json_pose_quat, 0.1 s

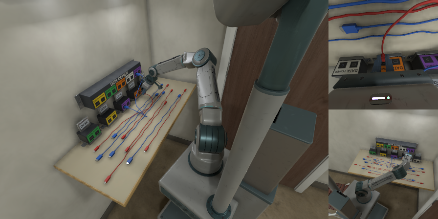R 690 -212 47, 49 12 -86, -26 97 -1, 11. Base. Camera -93 442 676, 52 -58 -62, -77 -64 -4
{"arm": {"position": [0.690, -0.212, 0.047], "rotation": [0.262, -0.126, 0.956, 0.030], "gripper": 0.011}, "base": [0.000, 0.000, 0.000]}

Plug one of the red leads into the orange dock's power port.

{"arm": {"position": [0.704, -0.209, 0.046], "rotation": [0.261, -0.126, 0.957, 0.030], "gripper": 0.000}}
